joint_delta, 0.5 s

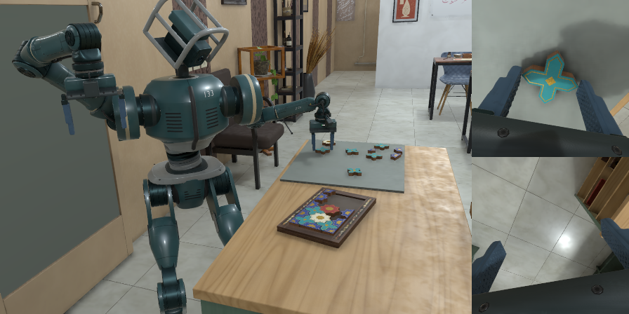R joints -25 134 46 93 -49 98 -147, 412 -290 1153, 0 0 -100, 0 100 0, 110. L joints -62 17 90 108 -114 105 -82, -65 599 832, 0 2 -100, -42 -91 -2, 64. Torso joints 328. Base. Camera 1427 -256 1384, -90 28 -32, 31 95 -5

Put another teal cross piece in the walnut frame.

L491507516508515515510489 B500500500
